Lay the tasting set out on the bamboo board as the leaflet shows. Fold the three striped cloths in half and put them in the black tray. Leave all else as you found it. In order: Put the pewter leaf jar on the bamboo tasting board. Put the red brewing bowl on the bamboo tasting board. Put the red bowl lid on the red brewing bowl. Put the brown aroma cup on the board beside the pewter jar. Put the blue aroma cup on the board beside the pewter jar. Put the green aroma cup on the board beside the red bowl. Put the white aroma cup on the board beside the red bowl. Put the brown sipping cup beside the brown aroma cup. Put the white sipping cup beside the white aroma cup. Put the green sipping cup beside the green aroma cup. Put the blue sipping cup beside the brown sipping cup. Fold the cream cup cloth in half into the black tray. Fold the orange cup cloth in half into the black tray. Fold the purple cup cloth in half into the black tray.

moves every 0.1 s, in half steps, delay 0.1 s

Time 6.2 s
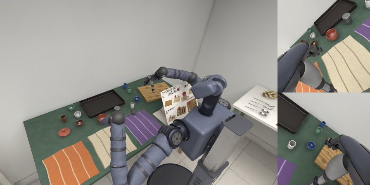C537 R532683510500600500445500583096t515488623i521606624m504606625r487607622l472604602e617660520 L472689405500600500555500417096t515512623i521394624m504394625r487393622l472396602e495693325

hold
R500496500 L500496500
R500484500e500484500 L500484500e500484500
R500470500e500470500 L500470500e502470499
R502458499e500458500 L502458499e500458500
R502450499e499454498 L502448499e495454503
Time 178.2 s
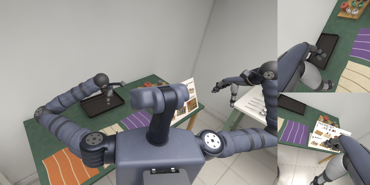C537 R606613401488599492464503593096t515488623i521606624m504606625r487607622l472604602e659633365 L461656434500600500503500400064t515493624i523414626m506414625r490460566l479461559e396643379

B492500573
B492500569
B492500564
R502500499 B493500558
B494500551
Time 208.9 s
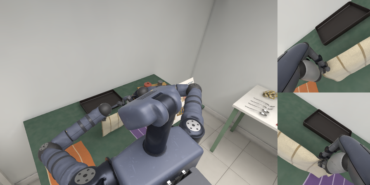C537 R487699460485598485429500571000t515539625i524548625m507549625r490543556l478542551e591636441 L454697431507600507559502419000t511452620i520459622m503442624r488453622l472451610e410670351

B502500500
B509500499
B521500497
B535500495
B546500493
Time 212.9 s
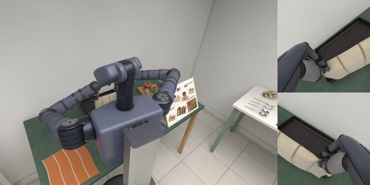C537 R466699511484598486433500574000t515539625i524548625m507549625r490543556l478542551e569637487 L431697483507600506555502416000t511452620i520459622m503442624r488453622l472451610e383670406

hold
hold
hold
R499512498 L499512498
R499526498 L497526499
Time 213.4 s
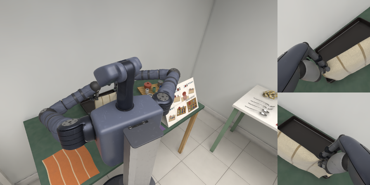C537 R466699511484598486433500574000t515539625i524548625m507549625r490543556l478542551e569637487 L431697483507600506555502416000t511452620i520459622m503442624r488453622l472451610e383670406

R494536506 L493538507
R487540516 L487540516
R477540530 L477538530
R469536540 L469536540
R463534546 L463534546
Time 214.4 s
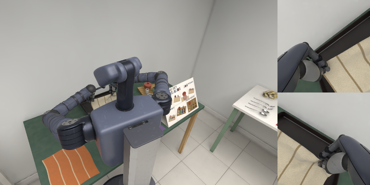C537 R451718529485598485433501574000t515539625i524548625m507549625r490543556l478542551e549646492 L417717501507600506554501416000t511452620i520459622m503442624r488453622l472451610e386674407

R482520524 L482520524
R496506508
L500498500
hold
hold
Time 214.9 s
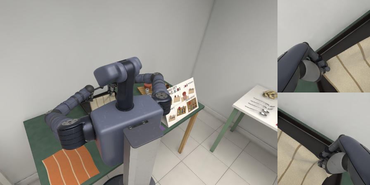C537 R448722533485598486433500574000t515539625i524548625m507549625r490543556l478542551e542649492 L413721506507600506555502416000t511452620i520459622m503442624r488453622l472451610e388674408

R498500501 L500500500
hold
hold
hold
hold
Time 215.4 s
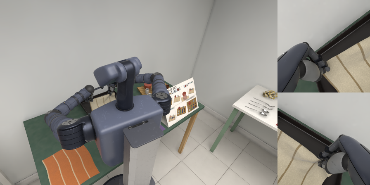C537 R448722533484598486433500574000t515539625i524548625m507549625r490543556l478542551e542649492 L413721506507600506555502416000t511452620i520459622m503442624r488453622l472451610e388675408

hold
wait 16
R487514516 L487516516
R473530532 L475530534
R470540537 L471540539
R471542536 L471540536
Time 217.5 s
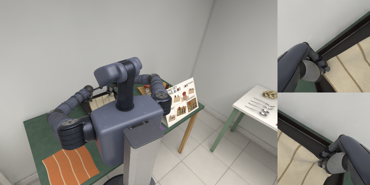C537 R444726538484598486433500574000t515539625i524548625m507549625r490543556l478542551e537652491 L410725510507600506555501416000t511452620i520459622m503442624r488453622l472451610e390675410

R475540531 L475538531
R480536528 L479536526
R484534523 L483536521
R485532517 L487530516
R491520508 L493518507
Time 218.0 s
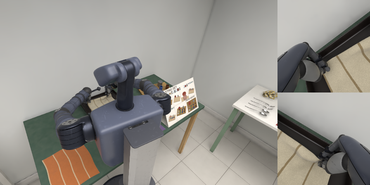C537 R439737545485598485433501574000t515539625i524548625m507549625r490543556l478542551e522662487 L404736518507600506555501416000t511452620i520459622m503442624r488453622l472451610e397676415

hold
hold
hold
Ri493482491 Lt508475486
Rt504531484i495488494m498488491r500499501l500499501 Lt507482491i499507496m501507497r499496500l499497500
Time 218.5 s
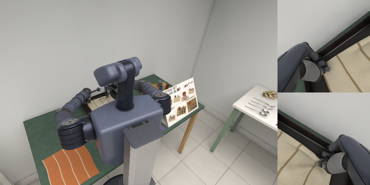C537 R438738546485598486433500574000t515539625i524548625m507549625r490543556l478542551e519664486 L403737518507600507555502416000t511452620i520459622m503442624r488453622l472451610e399677416

Rt502510495i499503499m499503497r500498505 L500500500t505502500i501490502m501498499r499489501l498488501
Rt501490500i501517501m500516500r500499506l501498504 Lt504519504i501478504m500491501r499478502l499481500
Rt501484501i503517501m500518501r500498508l501498507 Lt504524504i501476503m500490501r500484500l500485500
Rt500482501i501516499m500515501 Lt505523505i501480503r501490499l501493499
Rt500492500i500506499m500506500 Lt501509501i500491500m500497500l501495499
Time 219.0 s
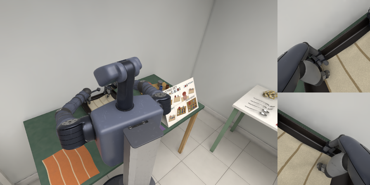C537 R438738546485598486433500574021t515529624i524565626m506566625r490541564l479539557e519664486 L403737518507600506555502416021t515471624i521437626m504433625r487433622l471433610e399677416

Rm500501500r500500501l500500502
Rt500501500 Lt500499500
hold
hold
hold
R500488500 L500488500
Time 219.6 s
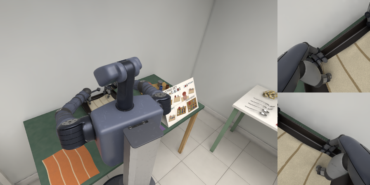C537 R438738546484598486433500574028t515525624i524569625m506568625r490540566l479539560e519664486 L403737518507600507555502416028t515475625i521432625m504431625r488431622l472429609e399677416

R500474500 L500474500e488486501
R503460498 L502460496e481482496
R507452493 L504450492e477482494
R511440483 L511442483
R517436474 L515436476
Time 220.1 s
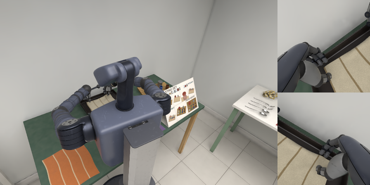C537 R439729545484598486433500574028t515525624i524569625m506569625r490540566l479539560e523659489 L404728517507600507555502416028t515475625i521432625m504431625r488431622l472429609e395673415

R520442469e549448515 L519440471
R520454469 L519454471
R512474482 L512476482
R504492495 L504492495
hold
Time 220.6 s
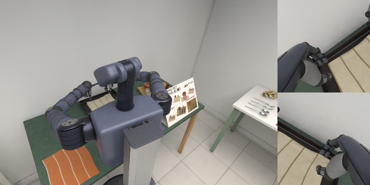C537 R443717539484598486433500575028t515525624i524569625m506569625r490540566l479539560e535648492 L408716511507600507555502416028t515475625i521432625m504431625r488431622l472429609e389671411

hold
R518536502510498493500 L512542499
R534572504518496488500 L524582496501500502500
R529584500513496491500 L522592493
R513574498 L509576496e516528494
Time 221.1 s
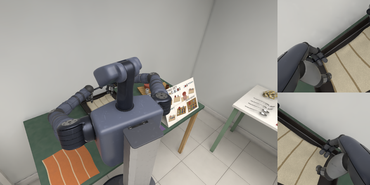C537 R447727540490599494432498573028t515525624i524569625m506569625r490540566l479539560e536650492 L411727511506600507555502416028t515475625i521432625m504431625r488431622l472429609e391675411

R503554498 L502556496e509516496
R498534497 L501536497
R501520497 L501522497
R502514499 L502512499
L500506500
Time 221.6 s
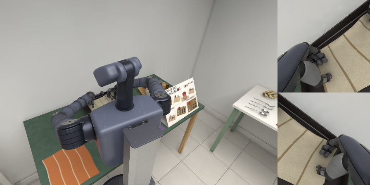C537 R448739539491599494432498573028t515525624i524569625m506569625r490540566l479539560e534656491 L412739510506600507555502416028t515475625i521432625m504431625r488431622l472429609e394680410

Lm500501500
Rt500503500m500499500
Rt500507499i500497500m500497499r500500498l500500498
Rt501510498i500495499m500495499r500500497l501500497 Lt500501500
R499502503t500507498 L497502502
R496500505t500502500i500498500r500500497l501501497 L495502503
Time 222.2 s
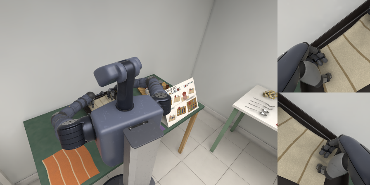C537 R448739539491599495432498573020t516531623i524566625m506566624r490540564l479539558e534657490 L412739510506600507555502416028t515474624i521432625m504432625r488431622l472429609e395680410

R493500507t499498501i500501501m500500501r500500497 L494502506
R492500510l500500498 L492502510
R492500510r499501499l500501499 L491502511m501499501
R494500509i500499500r499501501l500500501 L492502510
R494502506t500499500 Lt500499499
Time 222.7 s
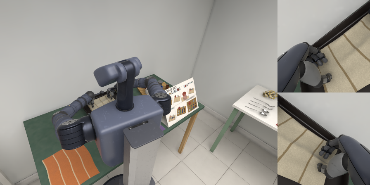C537 R447739541491599494432498573018t515532624i524565625m506564625r490540560l479540555e531658490 L410739512506600507555502416029t515476625i521432625m504432625r488431622l472429609e396679412

R497502502r500500502l500499502 L498502501m500499500
Rr500500502 Lt500499500
Rt500499501l500500501
Rr500500502l500500501
R503500498i500501500 L501502497t499499500m499499500
R507502493 L504502495
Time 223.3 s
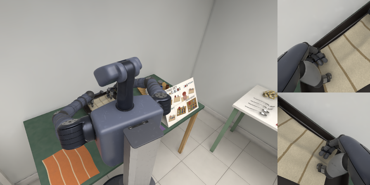C537 R446739542490599495432497573018t515531624i524564625m506564625r490541563l478539557e530658490 L410739513506600507555503416028t515475624i521432625m505432625r488431622l472429609e396679412

R509502489i500499500m500499500l501500501 L506502491m499499500
R512502485i500499500 L508502490
R512502485 L509502489
R512502485 L509502489t500501500
R510502486 L506502491t500502500
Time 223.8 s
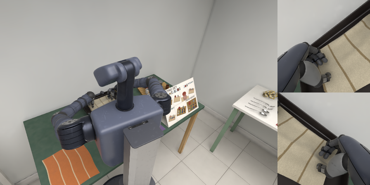C537 R449739539490599495431497573018t515531624i524564625m506564625r490541564l479539558e534657491 L411739510506600507555503416027t514473624i521432625m503430625r488431622l472429609e395680410

R508502490 L506500494m501501500
R504494492 L502492496t501502501
R502482496 L502482499
R506466491t500498500i500501500m500502500r500500501l500500501 L507466493
R514452481t500495500i500504500m500505500 L515452480t500499500
